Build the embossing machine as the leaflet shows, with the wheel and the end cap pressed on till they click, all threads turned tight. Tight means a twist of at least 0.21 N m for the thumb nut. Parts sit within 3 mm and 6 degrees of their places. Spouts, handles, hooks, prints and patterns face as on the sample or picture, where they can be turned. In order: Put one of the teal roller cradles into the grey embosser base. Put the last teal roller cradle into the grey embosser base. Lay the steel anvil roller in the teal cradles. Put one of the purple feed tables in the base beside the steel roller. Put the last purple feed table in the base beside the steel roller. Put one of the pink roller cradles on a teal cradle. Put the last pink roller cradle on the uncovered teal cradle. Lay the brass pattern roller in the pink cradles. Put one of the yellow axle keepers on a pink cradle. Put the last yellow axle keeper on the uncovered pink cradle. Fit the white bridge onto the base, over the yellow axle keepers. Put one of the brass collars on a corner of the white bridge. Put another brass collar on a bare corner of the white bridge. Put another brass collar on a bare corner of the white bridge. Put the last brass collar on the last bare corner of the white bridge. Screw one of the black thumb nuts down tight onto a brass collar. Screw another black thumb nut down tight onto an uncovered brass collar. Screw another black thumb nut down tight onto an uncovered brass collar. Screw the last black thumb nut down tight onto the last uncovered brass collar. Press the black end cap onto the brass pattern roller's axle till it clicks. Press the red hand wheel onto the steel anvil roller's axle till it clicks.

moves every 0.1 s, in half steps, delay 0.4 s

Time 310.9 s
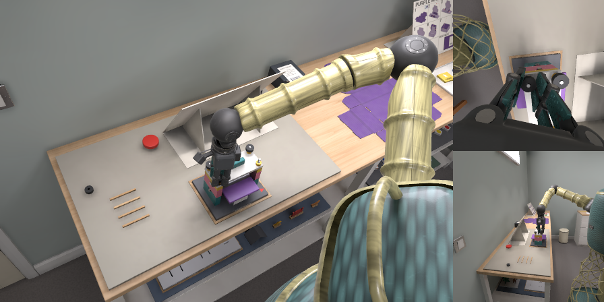C551 R515729411500600500494500600024e625629439

R500498500500594500500
R500498500500582500500e494492497
R500498500500568500500
R500498500500558500500
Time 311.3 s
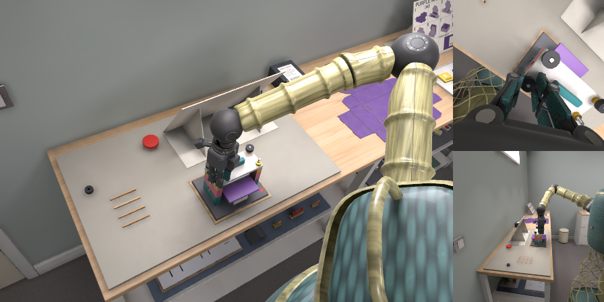C551 R515729411500600500566500575024e624627438

R500498500500554500500e498494498
R500498500500552500500
R500498500500540500500
R500500500500484500500e500502500
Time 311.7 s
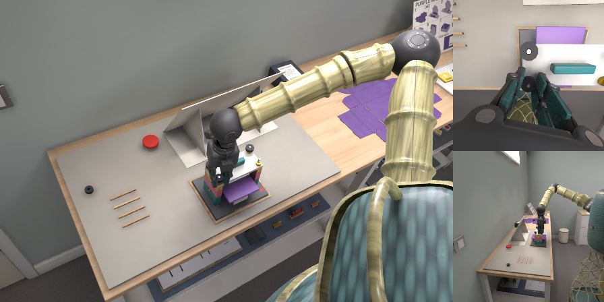C551 R515729411500600500598500522024e623624437

hold
hold
hold
hold
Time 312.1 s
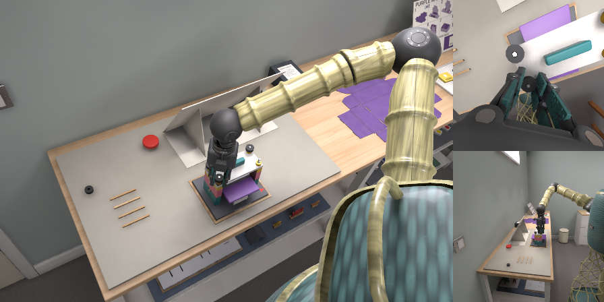C551 R515729411500600500599500487024e622623437

R500500500500498500511
hold
hold
hold
R500494498
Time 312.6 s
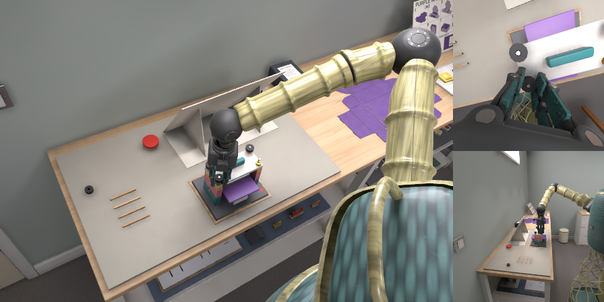C551 R515729411500600500600500500023e623623437

R500486498
R500474498500498500506
R498458498500494500500e511488493
R490456499500492500500e503488494
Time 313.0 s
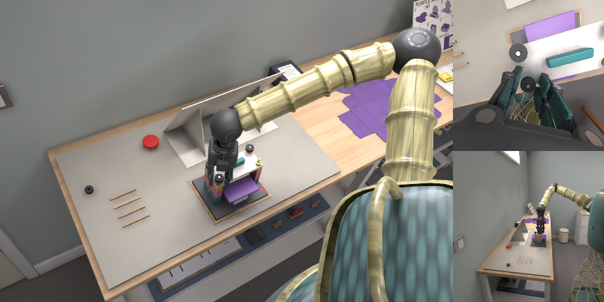C551 R515729411500600500600500500034e623624437

R476470500500488500500e484488497
R456486500500484500500e458488503
R434496501500480500500e430488506
R416498503500476500500e412490507
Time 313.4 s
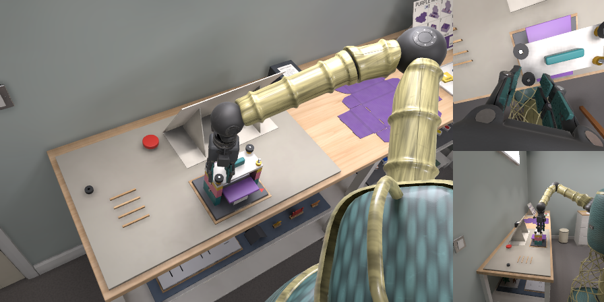C551 R515722411500600500600500503040e625622436

R402500502500472500500e400494506
R396500503502470500500e396500505
R394500503502468500500e398504500
R394500503500468502500e399506496
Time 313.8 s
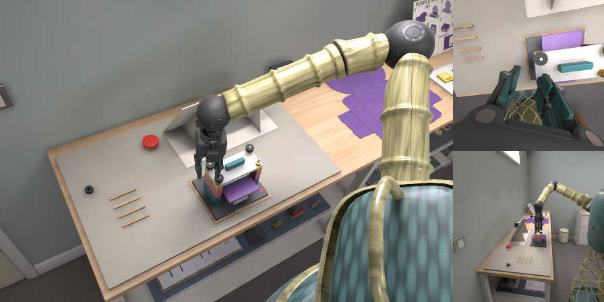C551 R504719411500600500599500517040e616619436

R394500503500470502500e405510496
R396500505500470502500e407516494
R394502505500468502500e409522491
R396510505500468502500e411526489
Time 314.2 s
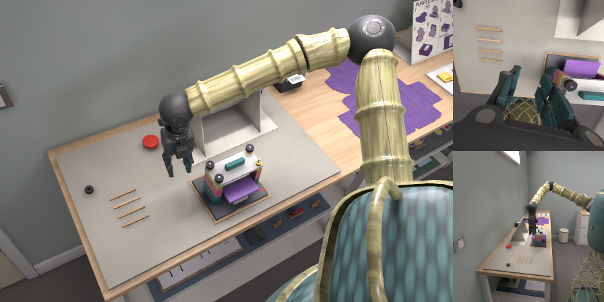C551 R481719412501600500592499539040e593618437

R398520502500468502500e408530485
R400530502502468502500e406538484
R404540504502468502500e414546485
R410552505500468502500e416552483
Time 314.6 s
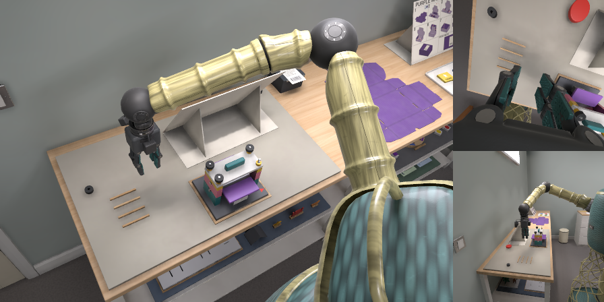C551 R458720413501600499580500560040e572622436

R416564505500468502500e420556481
R422570502502468502500e426562480
R428574502502470502500e432564480
R434572503502472502500e436562477
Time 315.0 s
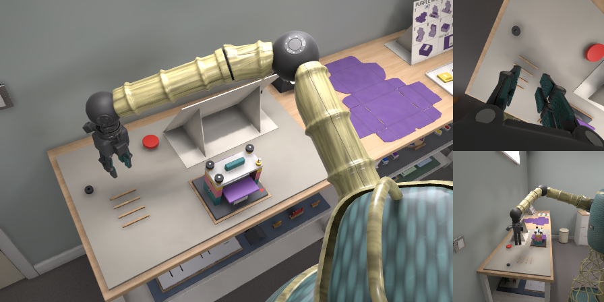C551 R437727414501600499563500577040e551630432

R442564505502474502500e448556478
R454556504500480502500
R468546503500486502500
R482536501502492502500
